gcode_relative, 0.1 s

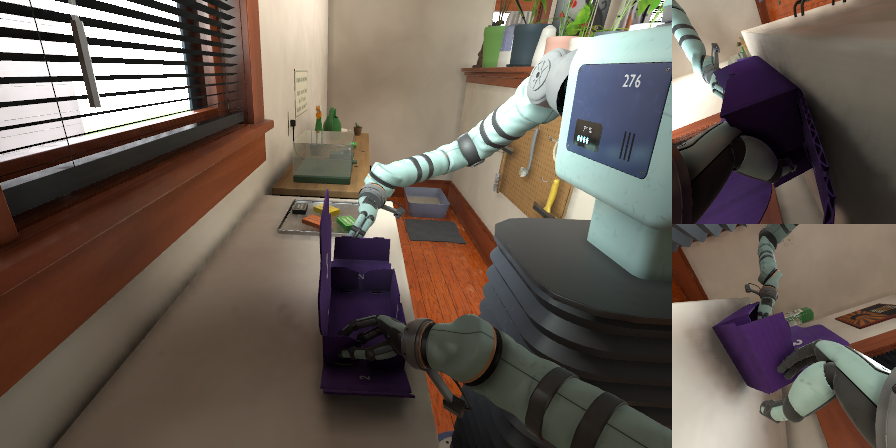R 442 -160 79, 45 42 -79, -1 89 46, 42, tips 13 12 104, 18 66 105, 3 67 105. L 441 108 29, 88 5 -47, -9 100 -5, 0, tips 12 -35 104, 18 -44 105, 1 -44 105. Base. Camera 433 537 424, 6 -92 -40, -100 -8 2

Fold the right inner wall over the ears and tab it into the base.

T1 G91 G1 X0.5 Y11.5 Z1.3 A1.4 B0.0 C0.0 S42.1
